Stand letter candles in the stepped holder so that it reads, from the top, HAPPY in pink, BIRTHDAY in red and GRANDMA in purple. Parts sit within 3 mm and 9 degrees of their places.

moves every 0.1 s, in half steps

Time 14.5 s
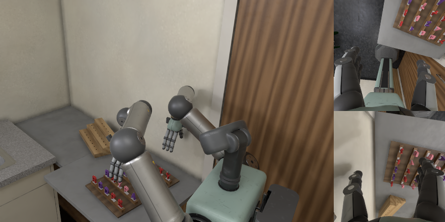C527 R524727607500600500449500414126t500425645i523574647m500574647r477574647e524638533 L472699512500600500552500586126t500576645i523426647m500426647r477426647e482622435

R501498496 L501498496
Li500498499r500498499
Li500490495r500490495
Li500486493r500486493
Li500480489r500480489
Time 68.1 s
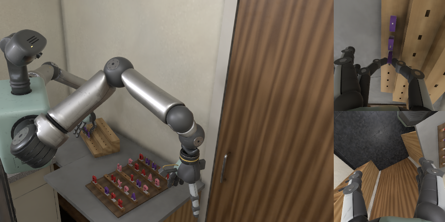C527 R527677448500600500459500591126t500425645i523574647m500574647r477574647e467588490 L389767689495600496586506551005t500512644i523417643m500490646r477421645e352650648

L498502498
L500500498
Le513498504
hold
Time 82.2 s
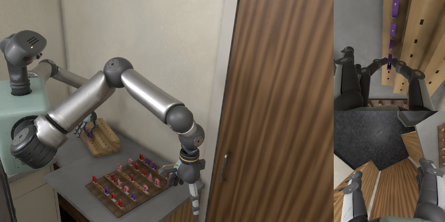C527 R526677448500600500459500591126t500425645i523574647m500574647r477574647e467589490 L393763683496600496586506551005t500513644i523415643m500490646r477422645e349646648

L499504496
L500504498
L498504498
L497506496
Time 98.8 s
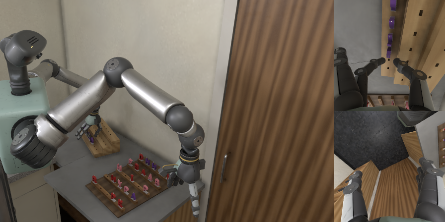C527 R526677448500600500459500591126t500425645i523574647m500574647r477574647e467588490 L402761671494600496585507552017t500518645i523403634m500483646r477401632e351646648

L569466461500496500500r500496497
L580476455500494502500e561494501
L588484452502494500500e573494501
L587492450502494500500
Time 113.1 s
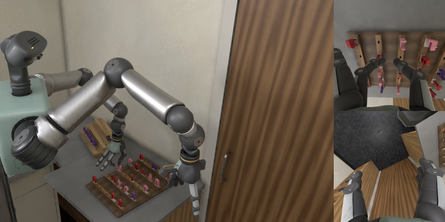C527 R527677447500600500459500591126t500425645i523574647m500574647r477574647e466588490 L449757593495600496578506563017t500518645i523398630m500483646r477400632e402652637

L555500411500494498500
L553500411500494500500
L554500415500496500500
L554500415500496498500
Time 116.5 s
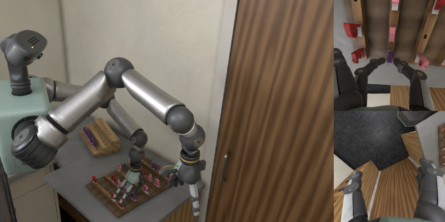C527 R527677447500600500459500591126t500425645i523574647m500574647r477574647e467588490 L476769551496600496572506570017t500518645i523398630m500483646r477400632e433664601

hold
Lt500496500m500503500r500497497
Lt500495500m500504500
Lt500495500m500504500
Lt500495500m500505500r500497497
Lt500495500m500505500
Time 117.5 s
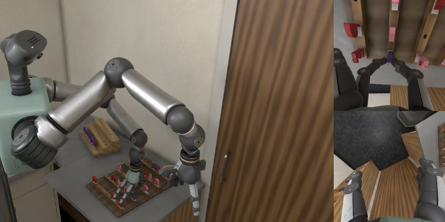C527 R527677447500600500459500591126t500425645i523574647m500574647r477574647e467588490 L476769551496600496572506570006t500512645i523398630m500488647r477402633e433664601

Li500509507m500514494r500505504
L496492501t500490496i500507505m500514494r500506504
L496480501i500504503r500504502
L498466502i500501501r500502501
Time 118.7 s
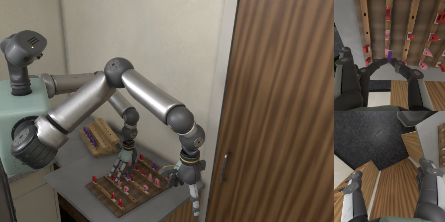C527 R527677447500600500459500591126t500425645i523574647m500574647r477574647e467588490 L464749569496600496574505567005t500511645i523411640m500489646r477415643e422648621

L439502592500506502500
L441504588500506500500
L443504588500506500500
L441504590500506502500
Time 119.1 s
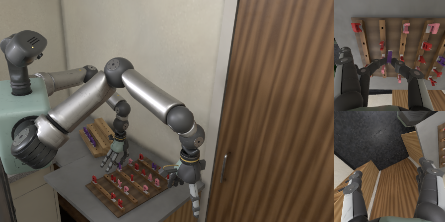C527 R527677447500600500459500591126t500425645i523574647m500574647r477574647e467588490 L452750589496600496577506564005t500511645i523411640m500489646r477415643e405647635

L441504588500506502500
L439504588500506500500e419488539
L439504588500504500500e420486533
L441502588500504500500e419494527
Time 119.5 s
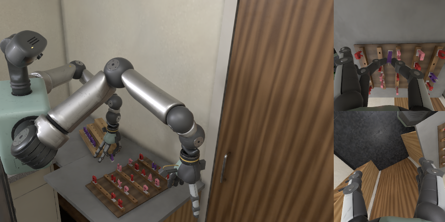C527 R527677448500600500459500591126t500425645i523574647m500574647r477574647e467588490 L439751609495600496580506560005t500511645i523411640m500489646r477415643e386644644

L442502586500506500500e422504520
L439504588502506502500
L441504588502506502500
L442506586500506500500
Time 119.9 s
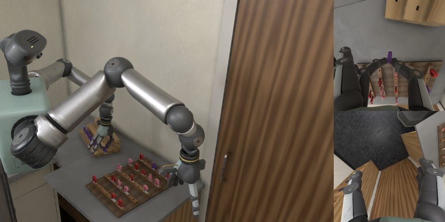C527 R526677448500600500459500591126t500425645i523574647m500574647r477574647e467588490 L426752629495600497582506557005t500511645i523411640m500489646r477415643e368644648

L442508586500504500500
L445510579500504500500
L450510572500504500500
L457512563502504500500
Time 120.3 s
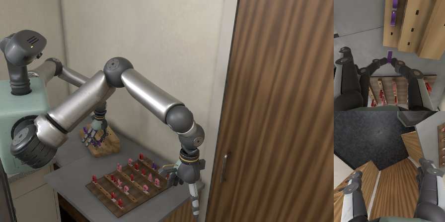C527 R526677448500600500459500591126t500425645i523574647m500574647r477574647e467588490 L415755647495600496584506554005t500511645i523411640m500489646r477415643e355644649

L465516550502504500500
L473518535
L483518521
L491516509
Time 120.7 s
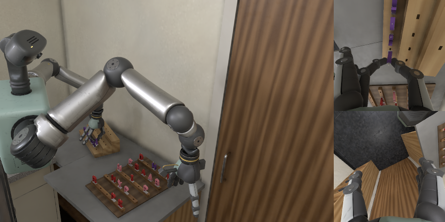C527 R526677448500600500459500591126t500425645i523574647m500574647r477574647e467588490 L409759656495600497585506552005t500511645i523411640m500489646r477415643e352645648

hold
hold
L497496496500502500500
hold
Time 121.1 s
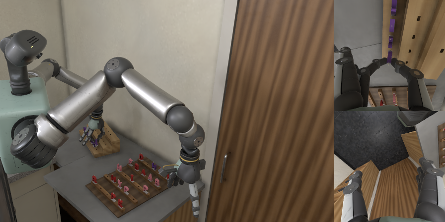C527 R527677448500600500459500591126t500425645i523574647m500574647r477574647e467588490 L409760656495600497585506552005t500511645i523411640m500489646r477415643e352646648

L500498498500500500500
L500498498
hold
hold
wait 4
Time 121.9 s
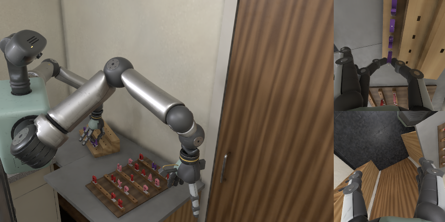C527 R526677448500600500459500591126t500425645i523574647m500574647r477574647e467588490 L408760657495600497585506552005t500511645i523411640m500489646r477415643e352646648

L501498494
hold
hold
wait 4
L497500496
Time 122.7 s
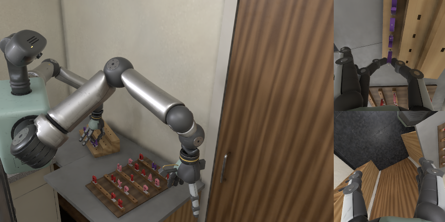C527 R526677448500600500459500591126t500425645i523574647m500574647r477574647e467588490 L409760656495600497585506552005t500511645i523411640m500489646r477415643e352646648

L499504496
L499506496
L499508494500498502500
L497508494e516498502
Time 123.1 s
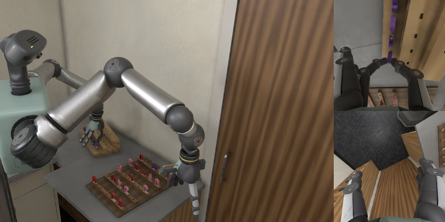C527 R526677448500600500459500591126t500425645i523574647m500574647r477574647e467588490 L409762656494600497585507552005t500511645i523411640m500489646r477415643e353646648

L499506496
L502504498
L500504498
L498504498
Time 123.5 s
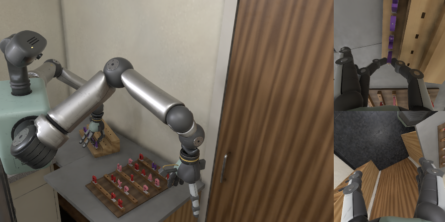C527 R527677448500600500459500591126t500425645i523574647m500574647r477574647e467589490 L409764656494600497585507552005t500511645i523411640m500489646r477415643e355646649

L497504496
L497504496
L500506498
L500506498
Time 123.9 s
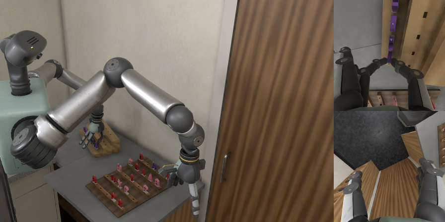C527 R526677448500600500459500591126t500425645i523574647m500574647r477574647e467589490 L409766656494600497585507552005t500511645i523411640m500489646r477415643e356647648

L500506498
L499506496
L497506496
L497506496
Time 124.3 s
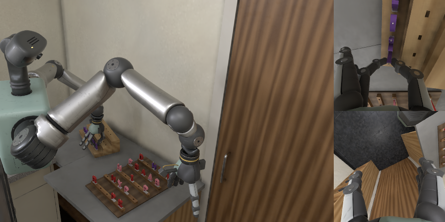C527 R527677448500600500459500591126t500425645i523574647m500574647r477574647e467589490 L409767656494600497585507552005t500511645i523411640m500489646r477415643e356647648

hold
L500500498
hold
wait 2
Lt500495498m500507497r500498499
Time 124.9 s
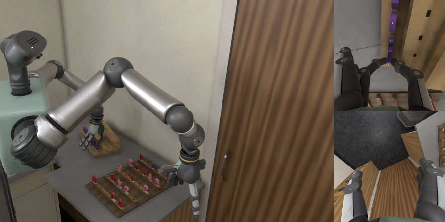C527 R527677448500600500459500591126t500425645i523574647m500574647r477574647e467589490 L409768656494600497585507552005t500511645i523411640m500489646r477415643e357648648

Lt500501500m500501500r500499500
Lm500499500
Lt500501500
Lt500501500m500499500r500501500
Lt500502500i500499499r500499500
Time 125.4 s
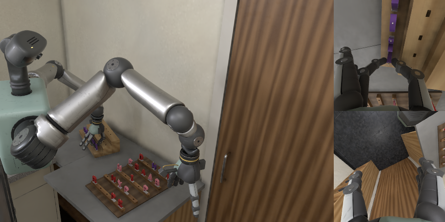C527 R527677448500600500459500591126t500425645i523574647m500574647r477574647e467589490 L409768656494600497585507552009t500513645i523411640m500487647r477416643e357648648

Lt500506500i500498498m500496500r500498499
Lt500505500r500496498
Li500494496r500493495
Li500491494r500492494
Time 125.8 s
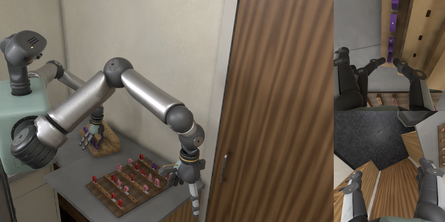C527 R526677448500600500459500591126t500425645i523574647m500574647r477574647e467589490 L409768656494600497585507552017t500518645i523406637m500483647r477411640e357648648

L499490496i500492494r500494496
L501474496
L511462490502500500500i500497497r500490492
L525454480502498502500i500496497r500492493
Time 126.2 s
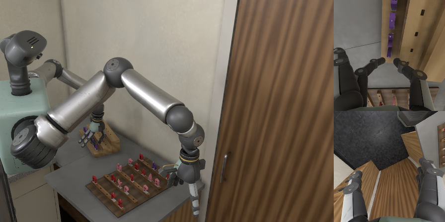C527 R526677448500600500459500591126t500425645i523574647m500574647r477574647e467589490 L411762654494600498585506553018t500518645i523402633m500483647r477404635e355646649

L545456465505496503500r500494495
L565466451507494503500r500495496
L580478443507492503500i500496496
L584486441507492505500i500496496
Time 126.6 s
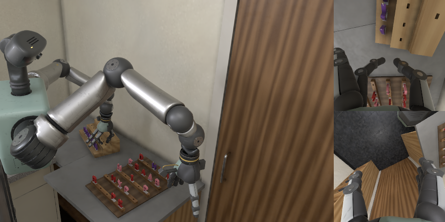C527 R527677448500600500459500591126t500425645i523574647m500574647r477574647e467589490 L426756644492600501582506557018t500519645i523401632m500483647r477398630e366645648

L583492437507492505500e606504482
L587496436507492503500i500497498e613502474
L585500436507492503500
L585500436507492505500i500496497
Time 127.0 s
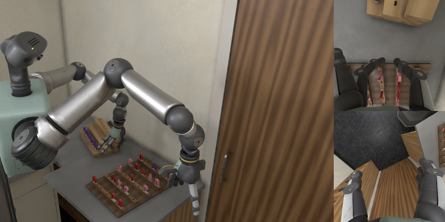C527 R527677448500600500459500591126t500425645i523574647m500574647r477574647e466589490 L445756631488599506578506562018t500519645i523399631m500483647r477398629e389646643

L585500436505492505500i500498498
L584506439505492503500
L580506441507492503500e601510432
L571506447507494503500i500498498e596496427
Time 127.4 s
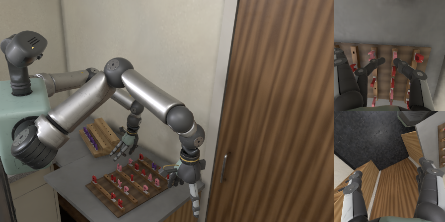C527 R527677448500600500459500591126t500425645i523574647m500574647r477574647e466589490 L463757618484598509574506567018t500519645i523400631m500483647r477398629e411649631

L562506454505494503500i500497497e586492426
L551508462504494501500e565500435
L538508472504496501500
L522512483
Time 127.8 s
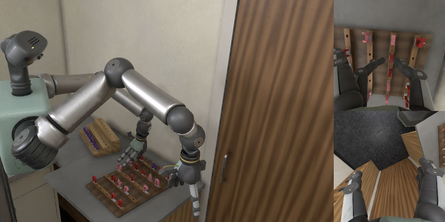C527 R527677447500600500459500591126t500425645i523574647m500574647r477574647e466588490 L473759610481598511571506570018t500519645i523400631m500483647r477398629e425649617

L512510488
L503504495
hold
hold
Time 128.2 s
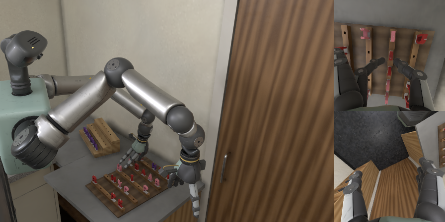C527 R527677447500600500459500591126t500425645i523574647m500574647r477574647e466588490 L475760609482598511571506570018t500519645i523400631m500483647r477398629e427650615

hold
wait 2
L496500503
hold
hold
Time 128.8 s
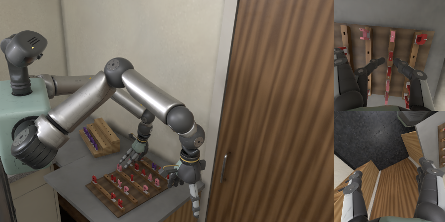C527 R527677447500600500459500591126t500425645i523574647m500574647r477574647e466588490 L475761610482598511571505570018t500519645i523400631m500483647r477398629e427650615

L496498501
hold
hold
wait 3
L498504500
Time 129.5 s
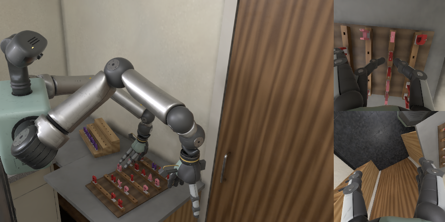C527 R527677447500600500459500591126t500425645i523574647m500574647r477574647e466588490 L475761610482598511571505570018t500519645i523400631m500483647r477398629e427650615

L500512500
L500520500
L500522500
L498520500
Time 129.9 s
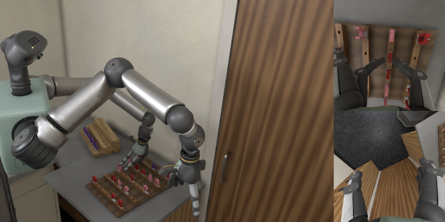C527 R527677447500600500459500591126t500425645i523574647m500574647r477574647e466588490 L475765610482598511571506570018t500519645i523400631m500483647r477398629e428653613

L496516499
L496512499
L498508500
hold
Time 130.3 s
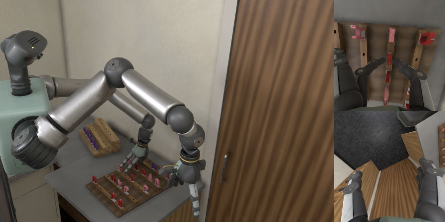C527 R527677447500600500459500591126t500425645i523574647m500574647r477574647e466588490 L475768610482598511571505570018t500519645i523400631m500483647r477398629e428655612

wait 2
Lt500496500i500498498m500504500
Lt500495500m500505500
Lt500495500m500505500
Lt500495500m500505500
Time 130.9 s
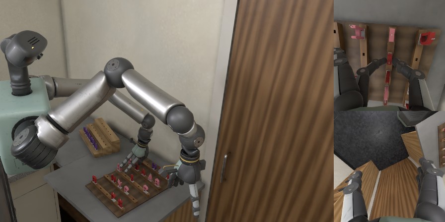C527 R527677447500600500459500591126t500425645i523574647m500574647r477574647e466588490 L475768610482598511571505570009t500514645i523400632m500487647r477398629e428655612

Lt500495500m500505500
Lt500499500m500501500
Lt500497498i500498498m500506497
Lt500493496i500501500m500512494r500503503
Lt500491496i500504503m500515493r500507506
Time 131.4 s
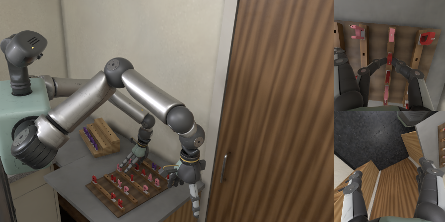C527 R527677447500600500459500591126t500425645i523574647m500574647r477574647e466588490 L475768610482598511571505570006t500513645i523402633m500489646r477398630e428655612

Lt500491496i500506504r500508506
L496492499i500505503r500507506
L496480499i500502502r500506505
L498464500r500507504
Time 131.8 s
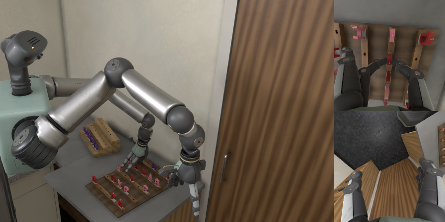C527 R527677447500600500459500591126t500425645i523574647m500574647r477574647e466588490 L475766610482598511571505570005t500512644i523412641m500490646r477406637e428654613

L496452503i500499499
L489440510
L481430521500502500500i500502501r500498499e484452529
L467432537i500504502e477438534
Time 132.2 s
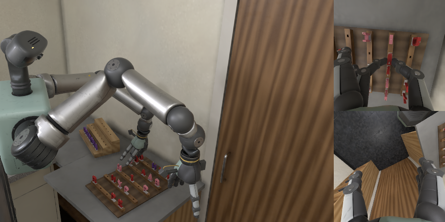C527 R527677447500600500459500591126t500425645i523574647m500574647r477574647e466589490 L473754612482598511572505569005t500512644i523412640m500490646r477416643e425645619

L450440556500502502500e462442544
L438452570500504502500i500504502e447454553
L431468577498506500500i500505502
L432480581
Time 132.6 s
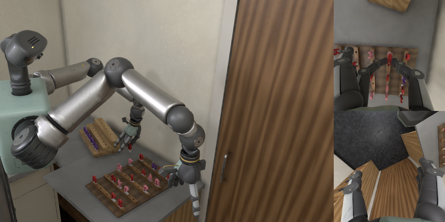C527 R527677447500600500459500591126t500425645i523574647m500574647r477574647e467588490 L462743626483598512574505567005t500512644i523416643m500490646r477412640e412634630

L430490582500504502500i500505502
L431494579500506502500
L429498580
L429500580500504500500
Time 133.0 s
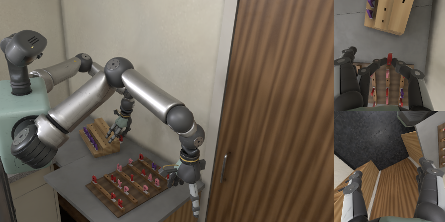C527 R527677448500600500459500591126t500425645i523574647m500574647r477574647e467588490 L446742645482598512576506565005t500512644i523421644m500490646r477411640e397633640

L429500580500506500500
L431502579
L431502579502504500500
L429502580502506500500
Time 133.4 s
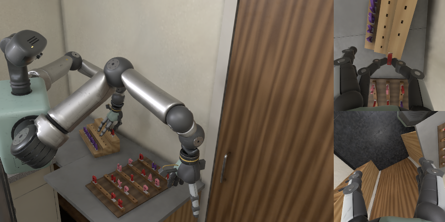C527 R526677448500600500459500591126t500425645i523574647m500574647r477574647e467588490 L431743663483598513578506562005t500512644i523421644m500490646r477411640e382633645

L431500579500506500500
L431500579500504500500e453516509
L431500577500504500500e451522510
L431500577500504502500e459520508
